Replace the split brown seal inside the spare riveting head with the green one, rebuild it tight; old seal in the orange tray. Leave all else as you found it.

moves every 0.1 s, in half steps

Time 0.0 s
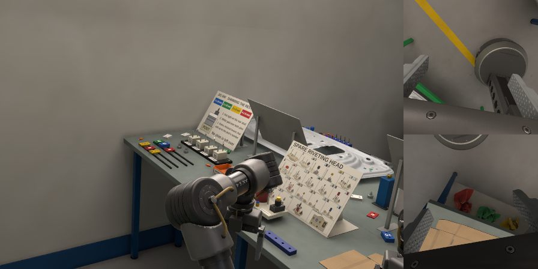C518 R623669469500600500406500534110e674600422 L533671521500600500594500466110e503609465

hold
R500496500 L500496500
R500488500e500488500 L500488500e500488500
R500476500e500474502 L500476500e498476500
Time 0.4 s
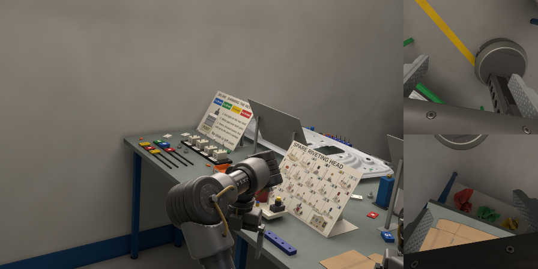C518 R623668469500600500406500534110e674599422 L533670521500600500594500466110e503608465

R500464498e502462502 L500462500e498462500
R500454498e500456498 L500454498e502456500
R500442500e495452493 L500444498e510450497
R500446500e495454495 L502448500e506452497
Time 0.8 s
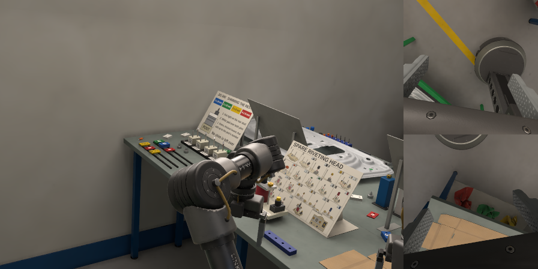C518 R623658469500600500406500534110e674590421 L533661521500600500594500466110e504599465

R502456498e498456498 L502454500e502456500
R502460500e500458500 L500458500e500458500
R500456502e500456500 L500456500e502456500
R500454500e500456500 L500454500e500456500
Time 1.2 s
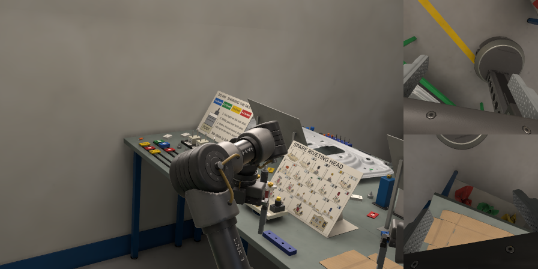C518 R623648469500600500406500534110e673581421 L533651521500600500594500466110e504590465

R500458498e500456502 L500458500e498458500
R500458500e500456502 L500458500e498456500
R500458500e500456502 L500458500e498456500
R500454500e500456500 L500454500e502456500
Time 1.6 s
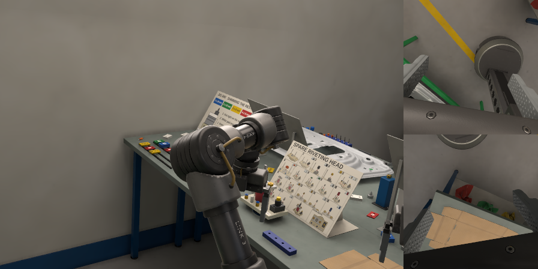C518 R623640469500600500406500534110e673572421 L533643521500600500594500466110e504581465

R500454500e500456500 L500454500e500456500
R500456500e500456500 L502456498e500456500
R502458500e500456500 L502456498e500456500
R500458500e502456500 L500458500e498456500
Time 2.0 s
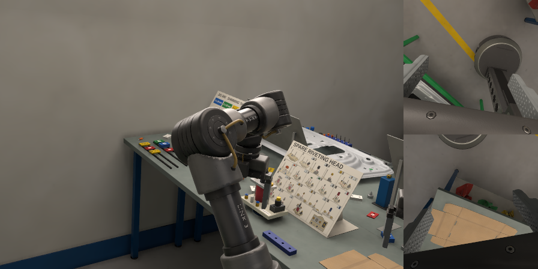C518 R623631469500600500406500534110e673563421 L533633521500600500594500466110e504572465

R500460500e502456504 L500460500e496458502
R500466500e507458507 L500466500e491460505
R500476500e507468507 L500476500e493470505
hold
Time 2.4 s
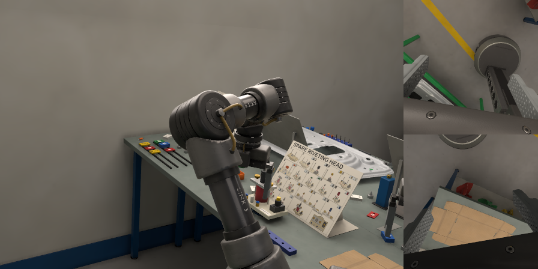C518 R623624469500600500406500534110e674555422 L533626521500600500594500466110e503564466

R500496500 L500496500
L500498500
hold
hold
hold
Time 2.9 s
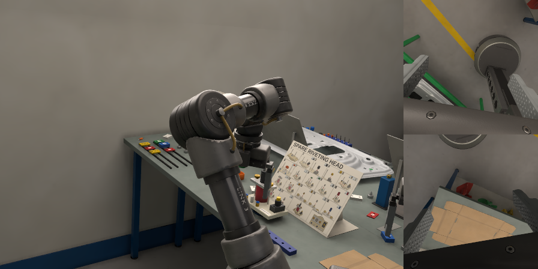C518 R623624469500600500406500534110e674555422 L533626521500600500594500466110e503564465

B501500504
B504500512
B508500523
L498500502 B512500533
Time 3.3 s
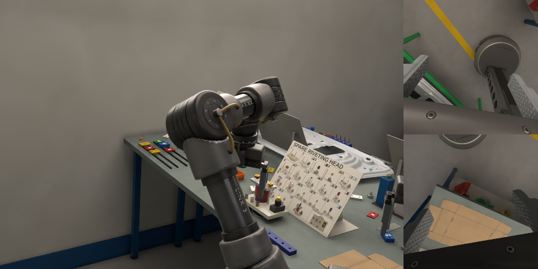C518 R620623472500600500404500530110e674555426 L528626520500600500595500470110e501564464

B514501542
B517501551
L498500498 B520501557
B522501563
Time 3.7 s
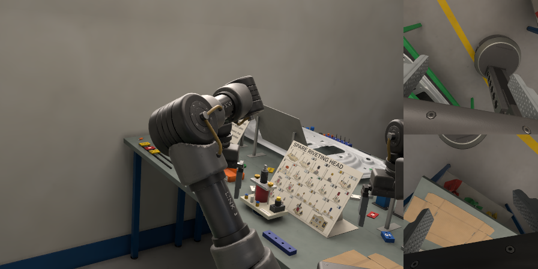C518 R610624482500600500401500515110e670555444 L511626515500600500599500485110e494564456

R498500500 B524502571
L498500500 B526502576
B528502577
B528502580
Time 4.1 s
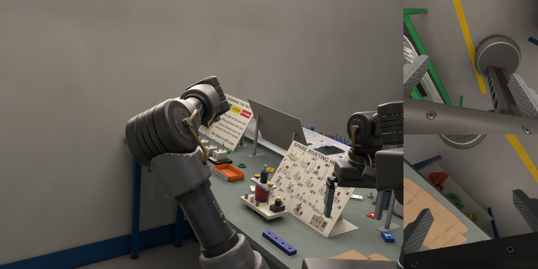C518 R595624492500600500400500495110e660555469 L492626505500600500600500505110e485564442

B529502583
B528502582
B528502580
B527502578
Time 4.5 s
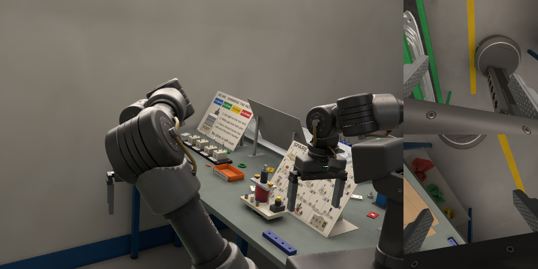C518 R571624501500600500405500468110e643555493 L468626485500600500595500532110e480564425

B526502574
B524502570
B522502564
B520502557
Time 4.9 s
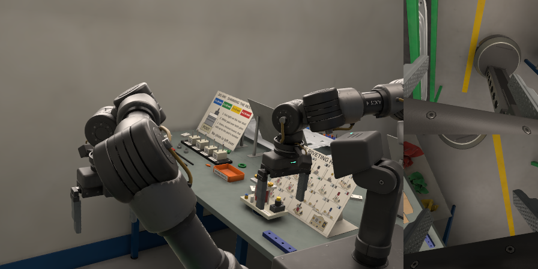C518 R554624503500600500413500451110e623555510 L456626469500600500587500549110e479564409

B517501549
B514501540
L504498502 B511501532
R504498502 B508501522
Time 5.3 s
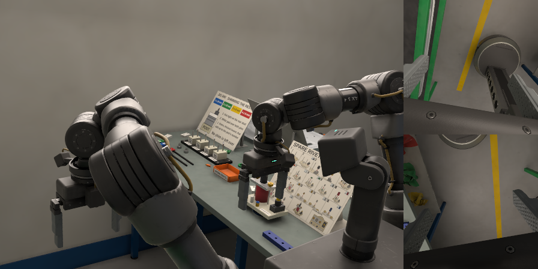C518 R543624503500600500419500441110e610555519 L449626456500600500581500559110e479564400

B504501512
L502498502 B502501505
B503501501
R502500500 B507501500
